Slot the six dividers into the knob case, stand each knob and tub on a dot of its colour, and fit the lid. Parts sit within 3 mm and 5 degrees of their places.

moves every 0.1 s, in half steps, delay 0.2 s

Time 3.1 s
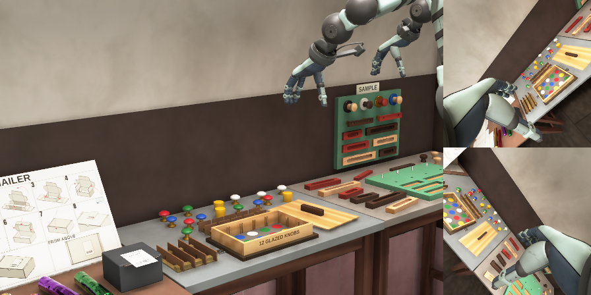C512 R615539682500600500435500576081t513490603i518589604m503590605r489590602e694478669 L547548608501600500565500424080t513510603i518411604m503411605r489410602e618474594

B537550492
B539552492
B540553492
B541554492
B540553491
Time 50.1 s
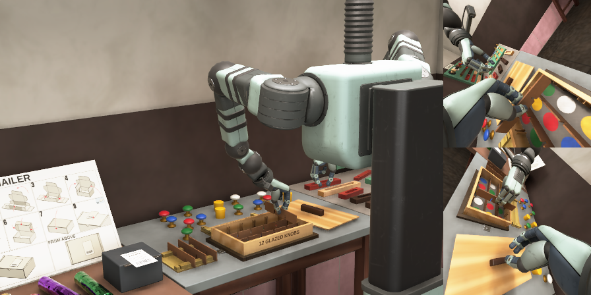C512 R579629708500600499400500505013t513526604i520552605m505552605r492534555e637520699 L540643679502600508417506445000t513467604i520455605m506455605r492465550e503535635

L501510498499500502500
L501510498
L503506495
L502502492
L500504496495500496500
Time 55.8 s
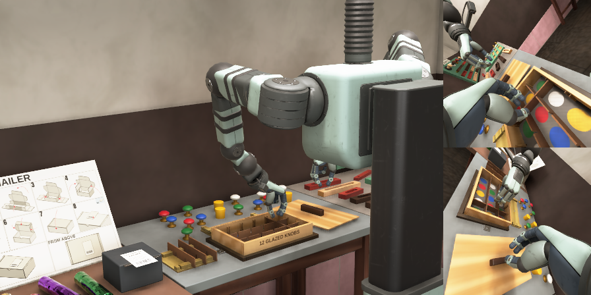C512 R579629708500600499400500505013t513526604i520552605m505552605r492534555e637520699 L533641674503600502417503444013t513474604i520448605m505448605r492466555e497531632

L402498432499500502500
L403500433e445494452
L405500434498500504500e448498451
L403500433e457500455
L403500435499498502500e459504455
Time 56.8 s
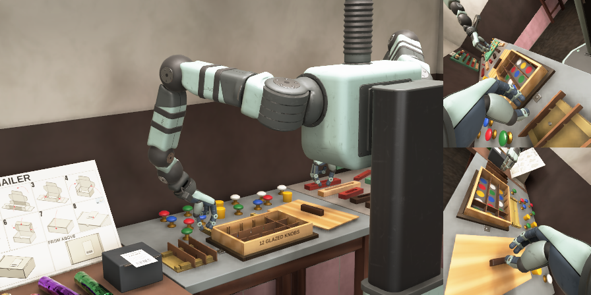C512 R579629708500600499400500505013t513526604i520552605m505552605r492534555e637520699 L479641638500600500418500443013t513474604i520448605m505448605r492466555e471530606

L465536475
L487524490500498500500
hold
L503500499
hold
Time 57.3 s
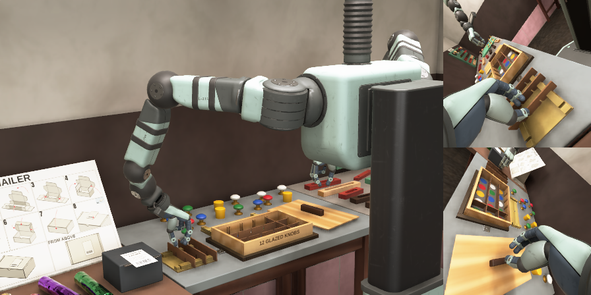C512 R579629708500600499400500505013t513526604i520552605m505552605r492534555e637520699 L467647630499600499418499443013t513474604i520448605m505448605r492466555e468537601

hold
hold
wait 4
L503498499
L504498502
hold
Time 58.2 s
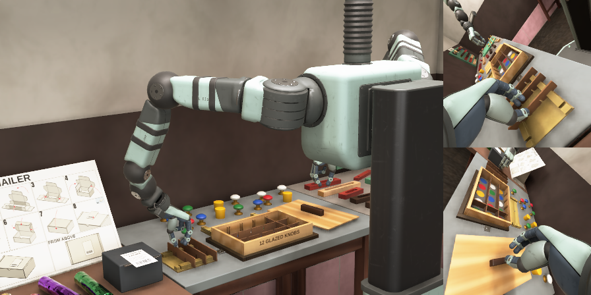C512 R579629708500600499400500505013t513526604i520552605m505552605r492534555e637520699 L467647630499600499418499442013t513474604i520448605m505448605r492466555e468537601

hold
hold
L504514497
L504530497
L503534499498500499500
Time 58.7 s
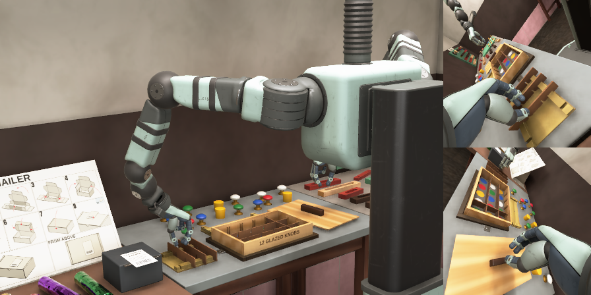C512 R579629708500600499400500505013t513526604i520552605m505552605r492534555e637520699 L468649630499600499418499442013t513474604i520448605m505448605r492466555e468539602

L503530499
L504518497
hold
hold
L501498498t500499500i500502500m500502500
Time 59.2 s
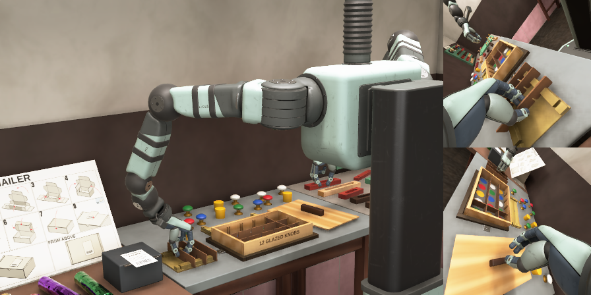C512 R579629708500600499400500505013t513526604i520552605m505552605r492534555e637520699 L468655630499600498418498443013t513474604i520448605m505448605r492466555e468545602

Lt500496500i500505500m500505500
Li500505500m500505500
Lt500496500i500506500m500505500
Lt500496500i500506500m500505500
Li500506500m500505500
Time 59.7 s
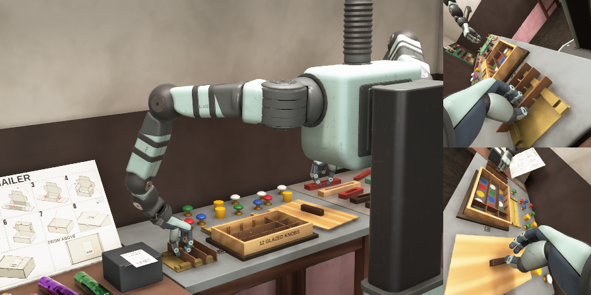C512 R579629708500600499400500505013t513526604i520552605m505552605r492534555e637520699 L468655630499600498418498443005t513470604i520453606m505453605r492466555e468545602

Lt500496500
L501490498t500497499m500501499
L501480498t501493497i499503498m500502498r500500498
L503462499
L508446502t501492497i498505498m499505498r500500497
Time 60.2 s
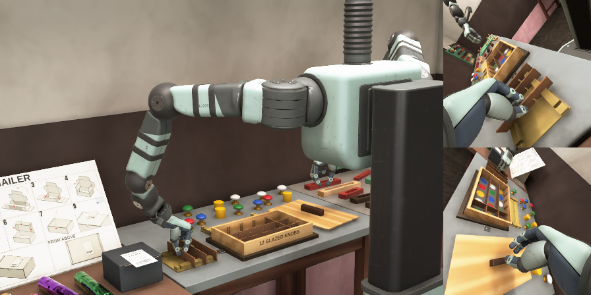C512 R579629708500600499400500505013t513526604i520552605m505552605r492534555e637520699 L468653630499600498418498442000t513469604i521457606m506456605r492466555e468543602

L534440518501500503500t500493499
L560444537r500500498
L578462550
L590482558502500501500t501492498m500503499r500500498
L595494558
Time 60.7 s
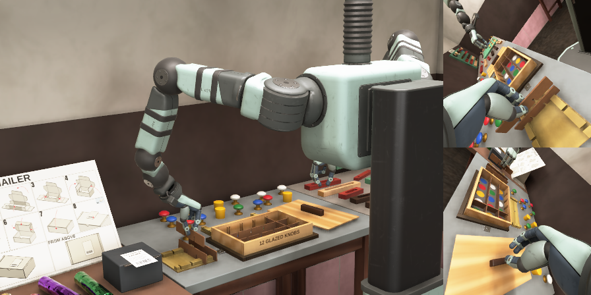C512 R579629708500600499400500505013t513526604i520552605m505552605r492534555e637520699 L482639639498600499418498442000t512469605i520457606m505457605r492466552e473527608

L593498557504500502500
L590500558m500504498r500499498
L592498558
L593498557504500502500e542506542
L593500557
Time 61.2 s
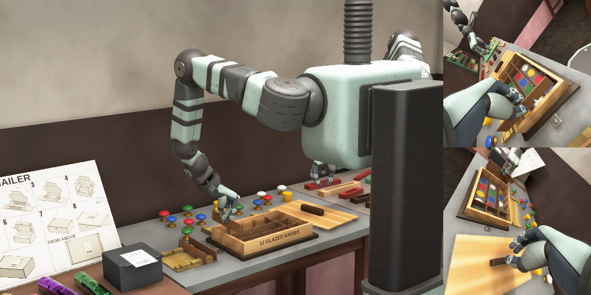C512 R579629708500600499400500505013t513526604i520552605m505552605r492534555e637520699 L505639655497600501419498442000t512468605i520457606m505456606r492465549e485525622

L589500555
L584502552503500499500
L566508542
L545512527502500501500
L521508512
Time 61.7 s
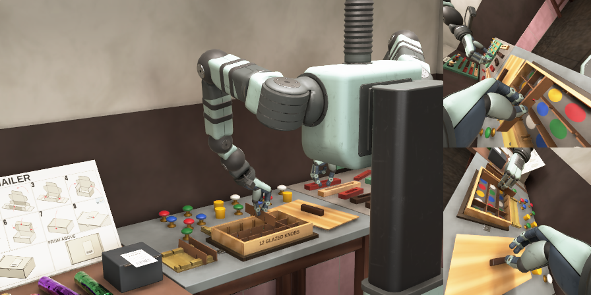C512 R579629708500600499400500505013t513526604i520552605m505552605r492534555e637520699 L529641671496600503418498442000t512468605i520457606m505456606r492465549e498528632

L506502501
hold
hold
hold
L499498497
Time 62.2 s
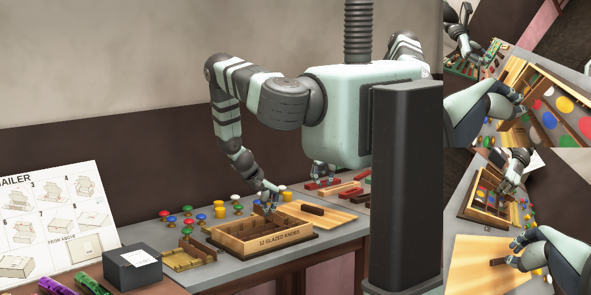C512 R579629708500600499400500505013t513526604i520552605m505552605r492534555e637520699 L531642672496600503418498442000t512468605i520457606m505456606r492465549e500529633

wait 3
Lt501492497i500504499m499505498
hold
L497498496
hold
hold
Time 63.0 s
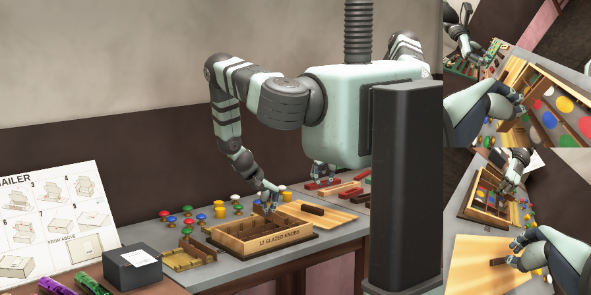C512 R579629708500600499400500505013t513526604i520552605m505552605r492534555e637520699 L531641672496600503418498442000t513468605i521457606m505457606r492465549e500529633

L499500497
hold
L499500497503498499500
L500506500503496493500
L499512502506496487500
L500514500504498491500
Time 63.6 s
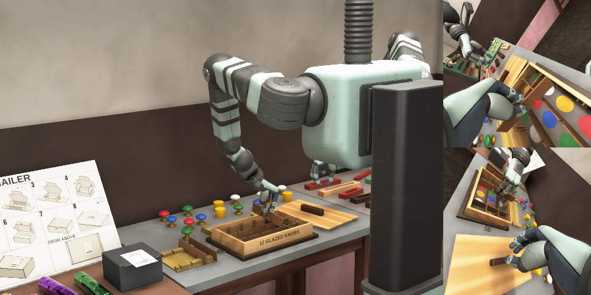C512 R579629708500600499400500505013t513526604i520552605m505552605r492534555e637520699 L530642672498600504419501441000t513469605i521457606m505457606r492465549e499531633

L501512498
L504506497
L503502495501500498500
L502504496495500496500
L499506497490500493500
